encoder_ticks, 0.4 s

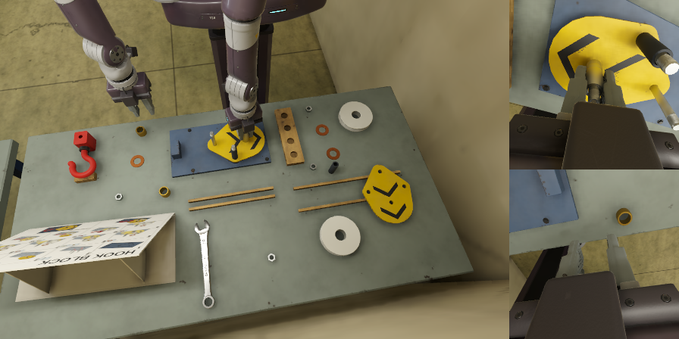R joints 35 18 52 109 4 2 -39, 266 -332 147, 0 1 -100, 0 -100 -1, 32. L joints -41 63 10 101 0 5 53, 338 -51 61, 1 0 -100, 21 -98 0, 21. Torso joints 894. Base. Camera 788 -87 816, -39 6 -92, 15 99 0
2444,2249,2642,3285,2089,2068,1609,32,1584,2767,2165,3199,2042,2105,2655,21,894,0,0,2048

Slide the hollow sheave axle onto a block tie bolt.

2444,2249,2642,3285,2089,2068,1609,32,1584,2769,2164,3196,2041,2107,2656,35,894,0,0,2048
